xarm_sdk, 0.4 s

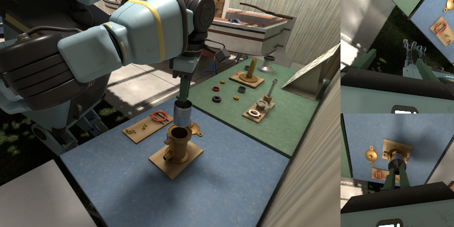R 522 -129 273, 0 0 -100, 0 -100 0, 13. L 253 351 367, 0 0 -100, 0 -100 0, 110. Base. Camera 605 -567 536, -21 77 -60, 95 30 5
right.set_servo_cartesian([522.0, -128.5, 272.9, 179.8, -0.1, 0.1])
right.set_gripper_position(100)
left.set_servo_cartesian([252.7, 350.7, 366.7, 180.0, 0.0, 0.0])
left.set_gripper_position(850)
base.move(0.0, 0.0, 0.0)

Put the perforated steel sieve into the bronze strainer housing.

right.set_servo_cartesian([518.5, -123.8, 249.3, 180.0, 0.1, 0.1])
right.set_gripper_position(0)
left.set_servo_cartesian([253.1, 350.3, 366.7, 180.0, 0.0, 0.0])
base.move(-0.1, -0.2, 0.0)
